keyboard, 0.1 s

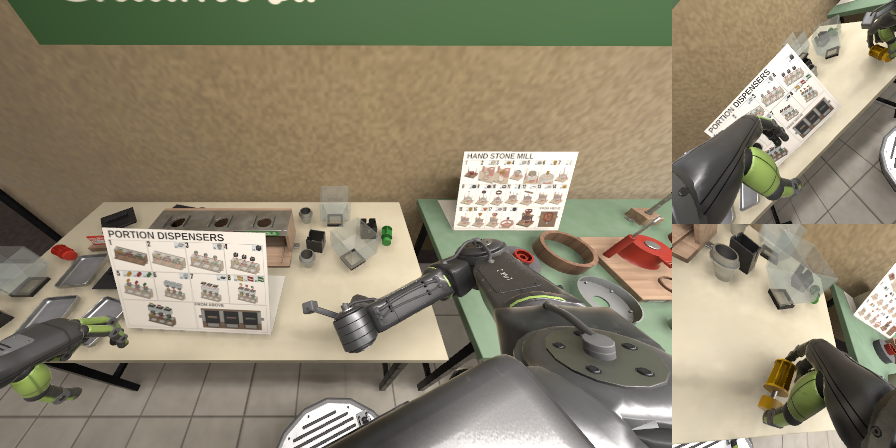R 51 623 242, -4 100 -8, 36 9 93, 54, tips 15 0 125, 15 93 126, 6 44 65, -9 41 58, -21 40 52. L -392 422 97, 1 100 0, -24 0 -97, 59, tips 15 -10 125, 24 -84 125, 6 -84 126, -10 -40 66, -22 -39 60. Base. Head -21 45. Camera 675, 0 70 71, 100 0 0

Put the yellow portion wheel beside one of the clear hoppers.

R> d19 r2 w10 x14 L> x1
